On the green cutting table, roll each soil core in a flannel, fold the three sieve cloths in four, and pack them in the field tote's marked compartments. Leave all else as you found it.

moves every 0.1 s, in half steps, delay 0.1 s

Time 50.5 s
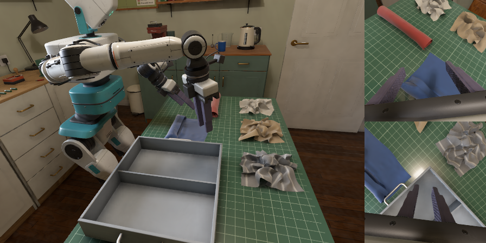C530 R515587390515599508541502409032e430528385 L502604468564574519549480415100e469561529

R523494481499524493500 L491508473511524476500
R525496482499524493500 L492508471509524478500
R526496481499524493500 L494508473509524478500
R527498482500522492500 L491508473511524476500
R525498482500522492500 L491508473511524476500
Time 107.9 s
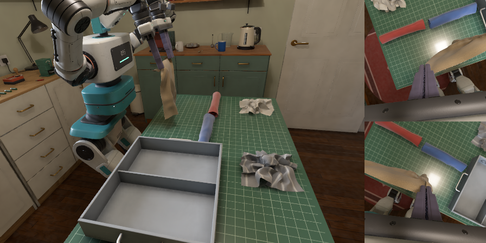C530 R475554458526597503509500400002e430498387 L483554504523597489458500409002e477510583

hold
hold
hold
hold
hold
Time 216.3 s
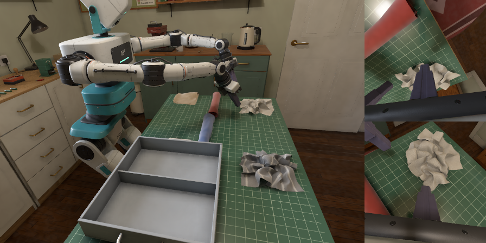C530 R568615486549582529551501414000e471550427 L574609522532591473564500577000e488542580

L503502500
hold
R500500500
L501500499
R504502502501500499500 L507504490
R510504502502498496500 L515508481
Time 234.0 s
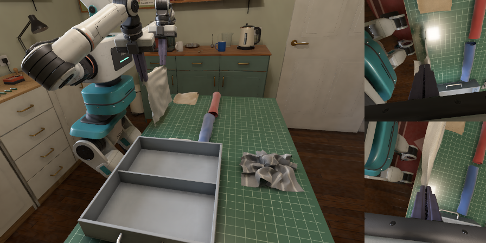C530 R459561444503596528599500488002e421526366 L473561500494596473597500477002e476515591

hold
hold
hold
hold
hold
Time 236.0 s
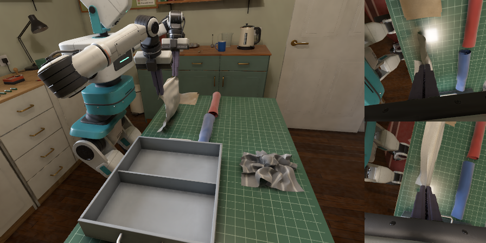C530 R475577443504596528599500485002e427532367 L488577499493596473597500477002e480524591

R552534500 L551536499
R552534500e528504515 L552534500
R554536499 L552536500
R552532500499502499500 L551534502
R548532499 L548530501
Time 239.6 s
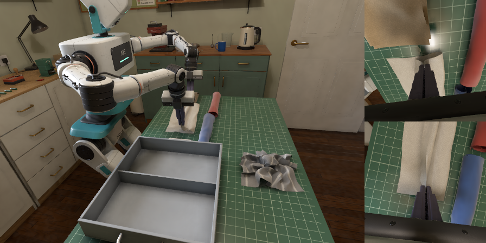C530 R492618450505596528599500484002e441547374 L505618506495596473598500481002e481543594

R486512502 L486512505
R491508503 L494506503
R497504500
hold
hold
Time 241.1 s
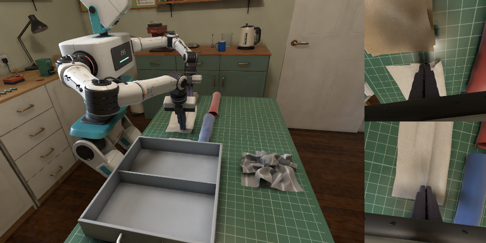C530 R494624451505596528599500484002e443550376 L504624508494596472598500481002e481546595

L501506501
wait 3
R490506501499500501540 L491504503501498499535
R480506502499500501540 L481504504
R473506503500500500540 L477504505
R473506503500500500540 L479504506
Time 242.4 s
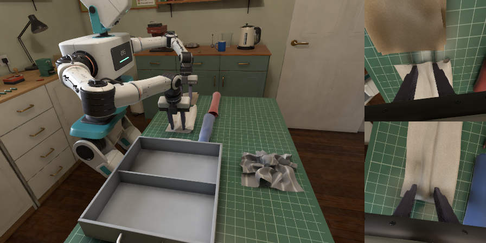C530 R488625452505596527599500483042e440550374 L498625509496596473598499482037e479546598

hold
hold
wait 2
R493504498501500501510 L497502503500500500506
R492504497 L494502505
R492504497499500501500
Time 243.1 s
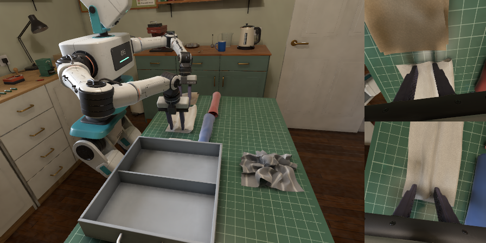C530 R487625452505596528599500483042e440550373 L497625509496596473598499482037e479546598

R494504497 L497502503
R496504498
hold
hold
R497496497 L500494500
R499486499 L500484500501502501500
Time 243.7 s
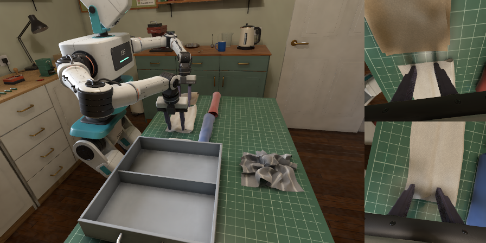C530 R486625452505596527599500483052e439550373 L497625510496596473598499482042e478546599

R498474504500504500500 L504472496500504500500
R497468508500506500500 L506468492500506500500e504480493
R498478507 L503480494
L501494499
hold
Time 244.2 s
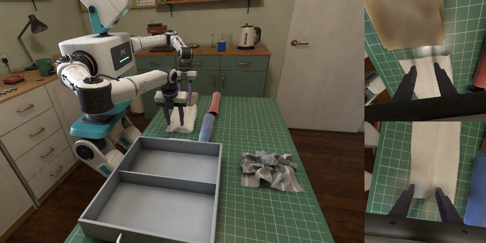C530 R486619453505596527598500481052e439548373 L497619509494596474598500479043e479543598

hold
R495492515501526499496 L510492485500526500503
R490486534501552499500 L522484468500552500500
R487486542501560499500e521486513 L527482461500558500500
R487486542501562499500e528486521 L528484463501558499500
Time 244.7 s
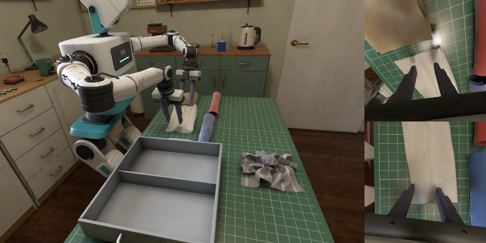C530 R484617457512596525590500457052e440547374 L500616505487596476589500455046e482543593

R486486543503562500500e536488532 L528484463501560499500
R487490542501560501500 L527486461500560497500e525494427
R492496541500560500500 L520490460500558497500
R496500542501560499500 L511496456499558499500
R500508544501562499500 L504506452500560500500
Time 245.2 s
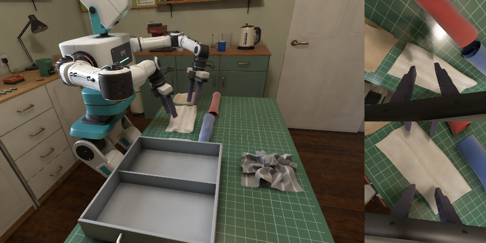C530 R481614468524596516556500417048e451543384 L507613495478597486556500417046e490542573

R503512544501562499500 L503508451500560500500
R502512542501560499500 L500508450499560499500
R502512540501558499500 L500508450499558499500e497502418
R502518531501546499500 L501512463500544497500e496502432
R499524520500528500500 L502516476500528497500e494504462
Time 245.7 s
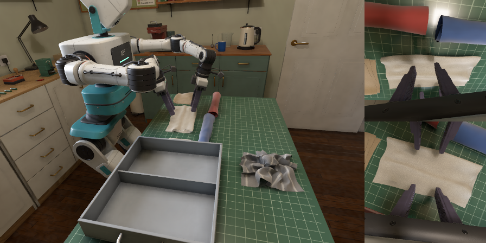C530 R482617480530595501502500400048e465546405 L507615481473596500501500400046e492545549

R498520510500514500500 L500516489499514499500
R500514503 L500512497
R500508500 L500508500
hold
hold
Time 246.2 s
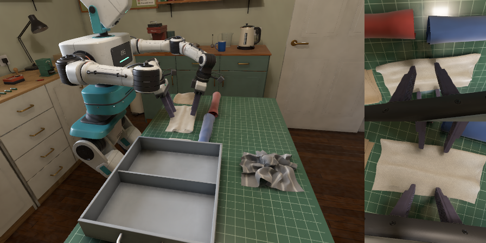C530 R482622483530595496488500401048e467549410 L507618478474597503488500401046e491547543

hold
R507502499
R511506498
R511510498
R509512497
R504510499
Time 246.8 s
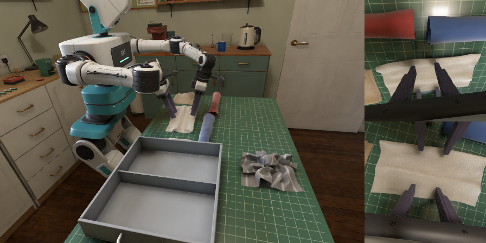C530 R484623482530595497488500401048e467550410 L507618478474597503488500401046e491547543

R503508500
R504504502
R506502500
R510502499
R511502498
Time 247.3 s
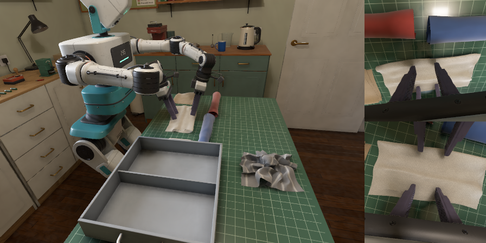C530 R484624482530595497488500401048e467551410 L507618478474597503488500401046e491546543

R513502499
R510502499
R507502499
R504500499
R501494499
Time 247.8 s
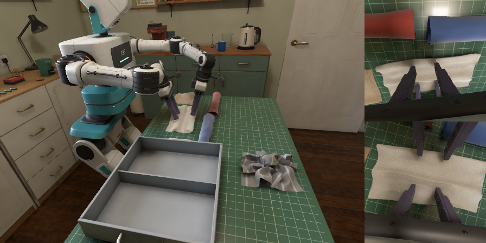C530 R487624482530595497488500401048e467551410 L507618478474597503488500401046e491547543

R497488500
R489488502
R479492504
R477498502
R480502502
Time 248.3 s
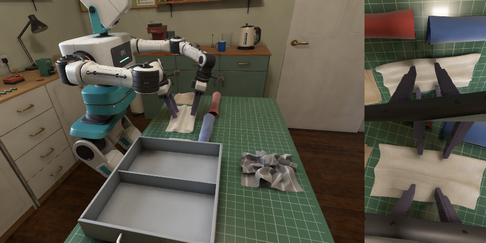C530 R485622482530595497488500401048e467550410 L508618478474597503488500401046e491547543

hold
R496502501
hold
R500500500
hold
R500504500
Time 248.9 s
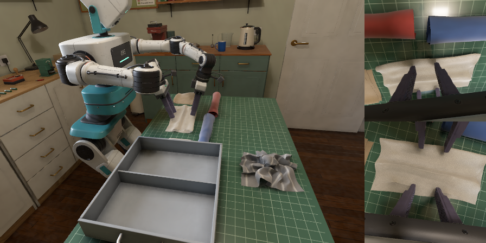C530 R482623482530595497488500401048e467550410 L508618478474597503488500401046e491546543

R501510499
R501510499
R500508500
R500506500
R500504500
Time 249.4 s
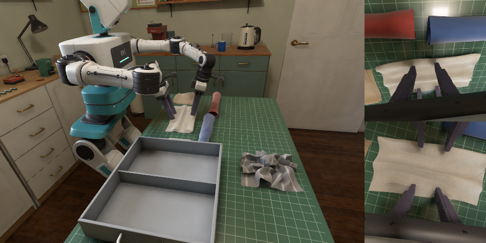C530 R482625482531595497488500401048e467551410 L508618478474597503488500401046e491546543

hold
R500504500500500500497
R500504500500500500496
R500504500500500500509
hold
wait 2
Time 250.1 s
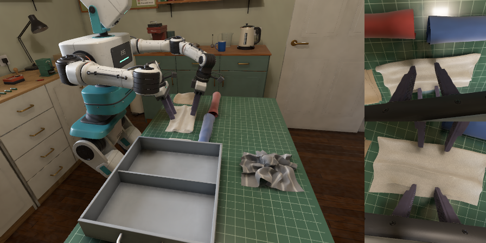C530 R482625482531595496488500401045e467551410 L507618478474597503488500401046e491547543

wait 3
R500504500500500500497
hold
hold
R500504500500500500508
R500504500500500500497
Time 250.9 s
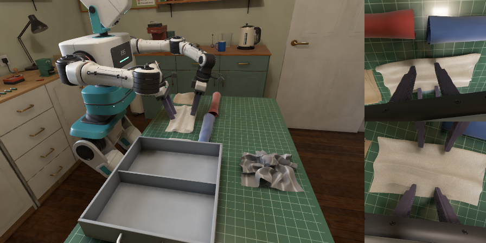C530 R482625482531595496488500401044e467551410 L507618478474597503488500401046e491547543

hold
hold
hold
R500504500501500501497
hold
R500504500500500500497
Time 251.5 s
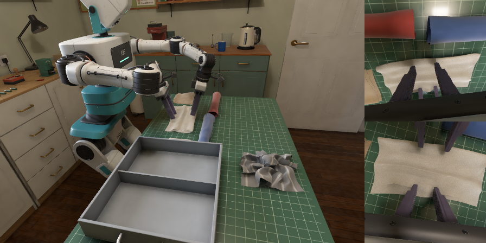C530 R482625482531595497488501401039e467552410 L507618478474597503488500401046e491547543

hold
R499504501500500500497
hold
R499504501500498500497
hold
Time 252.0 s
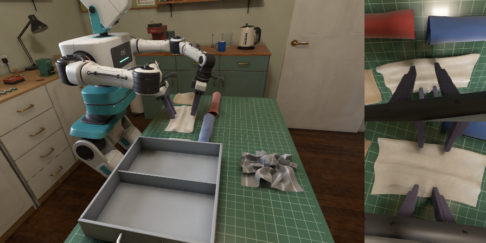C530 R482625482531595496488500401031e467552410 L507618478474597503488500401046e491547543

R500504500501500501497
hold
R499504499500500500497
hold
R499504501499500501497
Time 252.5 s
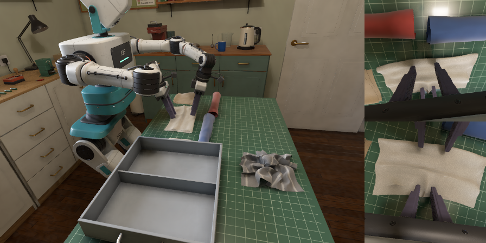C530 R482625482531595497488500401025e467552410 L507618478474597503488500401046e491547543

hold
R500504500501500501497
hold
R499504499500500500497
hold
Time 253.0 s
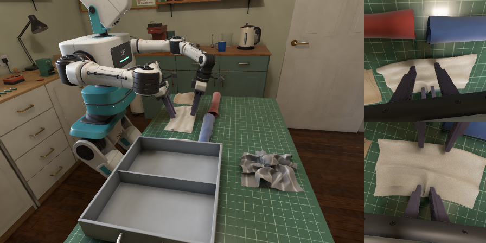C530 R482625482531595497488500401017e467552410 L507618478474597503488500401046e491547543

R500504500500500500497
hold
R499504501500500500497
hold
R499504499499500501497
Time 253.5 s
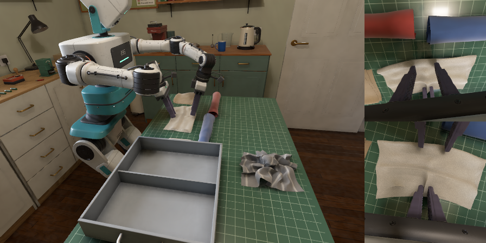C530 R482625482531595496488500401011e467552410 L507618478474597503488500401046e491547543

hold
R500504500501498501497
hold
R499504501500500500500
hold
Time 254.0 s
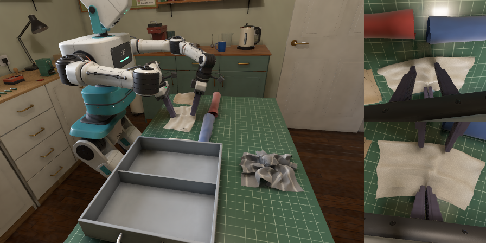C530 R482625482531595497489500401004e467552410 L507618478474597503488500401046e491546543

hold
R499504501501500501508
hold
hold
hold
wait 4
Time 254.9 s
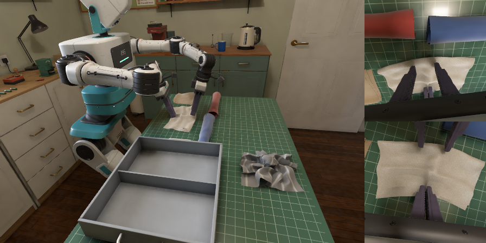C530 R482624482531595497488500401004e467552410 L508618478474597503488500401046e491547543

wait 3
R500500500500500500505
R500498500
R499498501
R500496500
R500490500
R501484499500500500505
R503480500
R503478500
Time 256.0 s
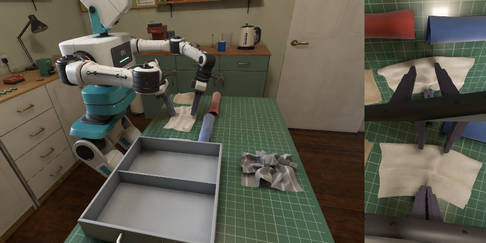C530 R482622482531595497488500401004e467550410 L508618478474597503488500401046e491546543

R503482500
R501486499
R501492499
hold
hold
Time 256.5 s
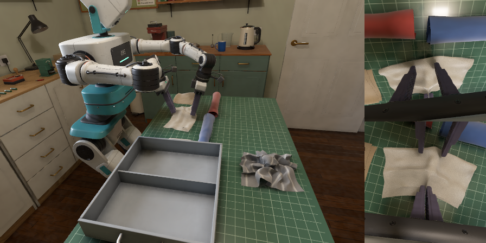C530 R483618482531595497488500401004e467548410 L508618478474597503488500401046e491546543

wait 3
L496508498500500500496
L493516496
L494520497
L499520499
L500520500
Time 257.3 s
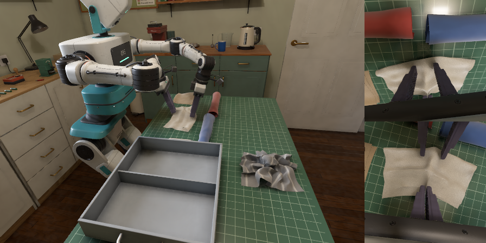C530 R483618482531595497488500401004e467548410 L507621478474597503488500401042e491548543

L500518500
L500512500
L500508500
hold
hold
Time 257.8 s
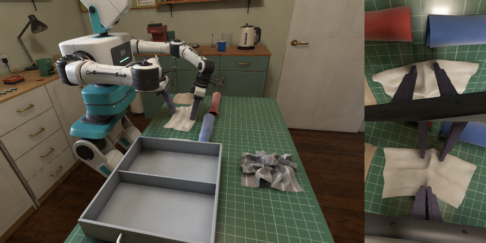C530 R483618482531595497488500401004e467548410 L506625478474597503488500401042e491550543

hold
L500502500500500500497
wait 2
L500504500500500500497
hold
L500502500500500500497
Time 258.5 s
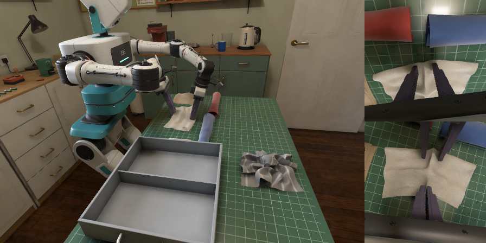C530 R483618482531595497488500401004e467548410 L506625478474597503488500401036e491550543

hold
L500502500500500500497
hold
L500502500500500500497
hold
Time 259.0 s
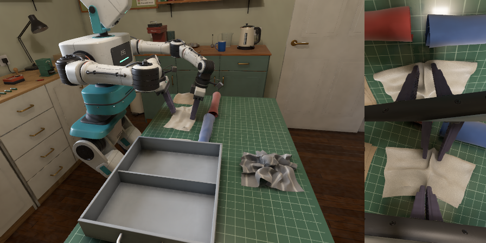C530 R483618482531595497488500401004e467548410 L506625477474597503488500401030e491550543

L501502501500500500497
hold
L500502500500500500497
hold
L500502500500500500497
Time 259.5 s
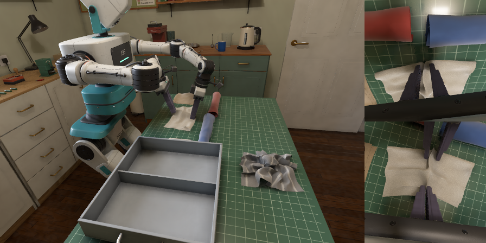C530 R483618482531595497488500401004e467548410 L507625478475597503488500401022e491550543

hold
L500502500500500500497
hold
L500502500501500501497
hold
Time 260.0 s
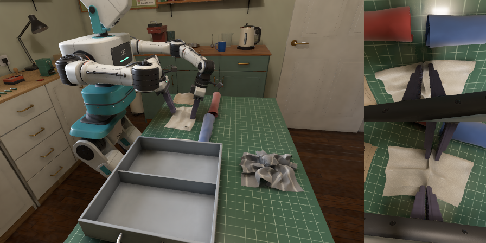C530 R483618482531595497488500401004e467548410 L507625477475597503488500401016e491550543

L500504500500500500497
hold
L500502503500500500497
hold
L500502500500500500497
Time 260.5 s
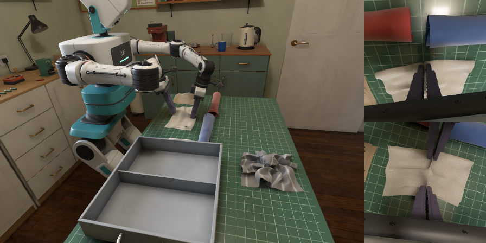C530 R483618482531595497488500401004e467548410 L507625478474597503488500401006e491550542

hold
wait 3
L500502500500500500508
hold
hold
hold
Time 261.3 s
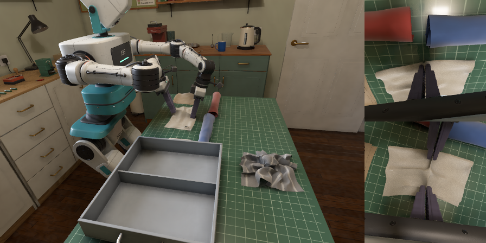C530 R483618482531595497488500401004e467548410 L507625478474597503488500401004e491550543

hold
hold
hold
hold
L500500500500500500505
L500498500
hold
L500498500
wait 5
R500498500 L500492500
R499492499 L500484500
R497488500 L500474500500502500500
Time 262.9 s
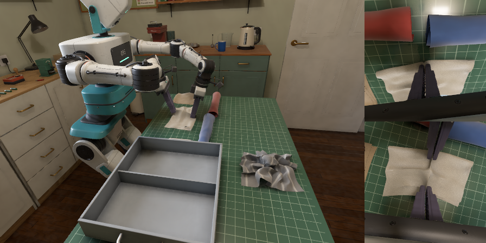C530 R483618482531595497488500401004e467548410 L507624478474597503488500401003e491550543

R497484500500502500500 L501468499
R499482499e501492501 L503466500e500476497
R499482499e501482501 L501464501e501484501
R499476499e500488500 L501460501e499478499
R499468501e500480503 L500458500
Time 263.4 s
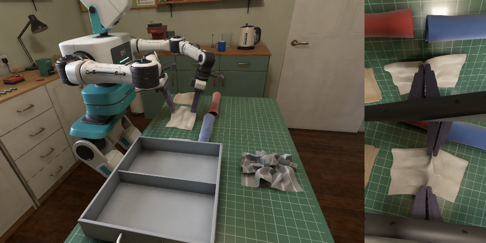C530 R482613482531595496487500401004e467545409 L507615478474597503487500401003e491546543

R500456500 L501450501
R500446500499498501500 L501444501
R501446499 L501444501500498500500
R503444500500496500500 L503444503501496501500
R507448499500492500500 L504448510501492501500
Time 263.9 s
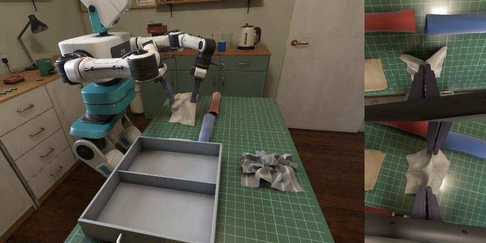C530 R482601482530595496488500401004e467538409 L507601478474597503488500401003e491538543

R513458499500488500500 L505458514500488500500
R516474499500480500500 L508472517500478500500
R517486501500470500500 L511486520501470501500
R520492501500466500500 L513492523500466500500
R521494499501464499500 L515494527500464500500e500492544
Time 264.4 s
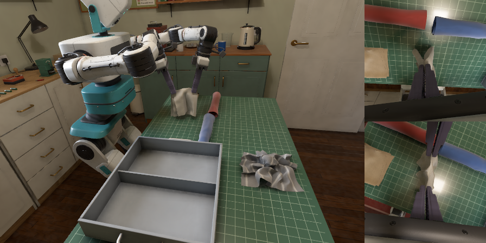C530 R485591482531595500502500400004e465534406 L509591481474597500502500400003e491534548

R521496499501464499500 L513496529500464500500
R523496498500464500500 L515496527500466500500
R521496499500464500500 L515496527501466501500
R521496499500466500500 L515496527501464501500
R521498499500466500500 L515496527500464500500
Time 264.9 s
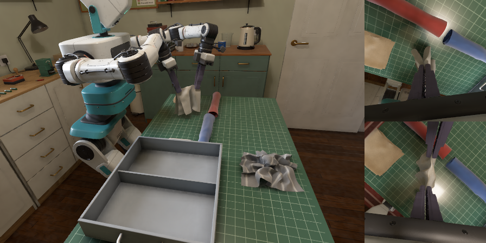C530 R491590482528595512539500408004e462537400 L513590490476597490538500408003e491533560

R521498499501464499500 L513498529500466500500
R524498499501464499500 L513498529500466500500e492492541
R525498501500464500500 L512498524500466500500
R530498502500466500500 L511498520500464500500
R532500502499466499500 L511502520500464500500
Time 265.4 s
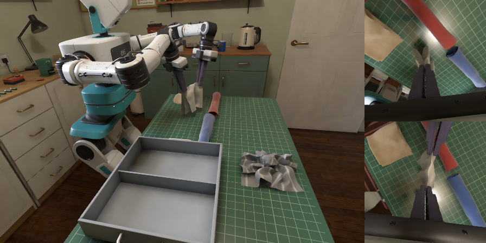C530 R498589481523595521567501426004e461540397 L517589497481597483567500426003e489532572

R534502504499464499500 L509500522500466500500
R534500504501464499500 L508500520500466500500
R534500504501464499500 L508502520501466501500
R534502504501464499500 L509502519501464501500e488492528
R534502504499466499500 L511500520500464500500
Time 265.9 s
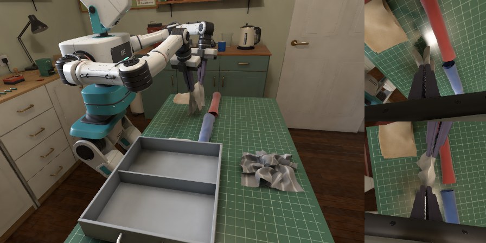C530 R507589482514595528588500453004e462543400 L519589503487597477588500452003e487532580

R532500502499466499500 L508500520500466500500
R525500501500472500500 L505500517500474500500
R517500501501480499500 L504500510500482500500
R508500500 L503500506500490500500
R503500500499498499500
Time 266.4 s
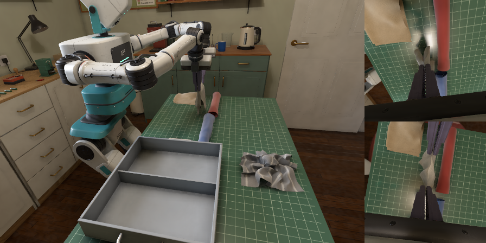C530 R514589483506595531597501478004e465544405 L521589507494597475597500477003e484531587

hold
hold
hold
hold
hold
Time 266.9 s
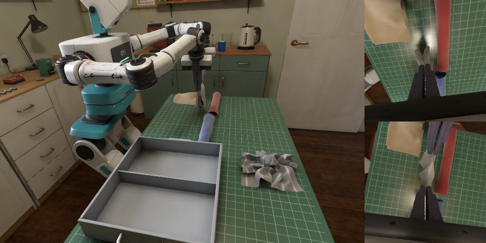C530 R515589483506595531598500480004e465544406 L522590508495597475598500480003e484531587

hold
hold
hold
R499506499 L497506500
R497514500 L496514501
R493522501 L493520504
